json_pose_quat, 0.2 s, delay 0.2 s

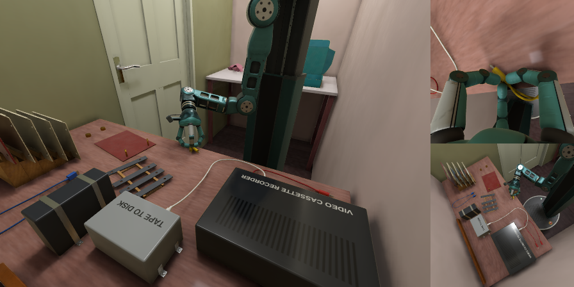R 372 -76 5, 30 41 -86, -51 -70 -51, 11, tips 0 -13 135, 14 8 136, -11 6 137. Base. Camera 792 462 438, -62 -59 -52, -70 72 1
{"arm": {"position": [0.372, -0.076, 0.005], "rotation": [0.248, -0.918, 0.298, -0.084], "gripper": 0.011, "thumb": [0.000, -0.013, 0.135], "index": [0.014, 0.008, 0.136], "middle": [-0.011, 0.006, 0.137]}, "base": [0.000, 0.000, 0.000]}

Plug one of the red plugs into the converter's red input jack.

{"arm": {"position": [0.372, -0.075, 0.002], "rotation": [0.247, -0.918, 0.300, -0.080], "gripper": 0.000, "thumb": [0.000, -0.012, 0.134], "index": [0.008, 0.005, 0.133], "middle": [-0.006, 0.003, 0.133]}}
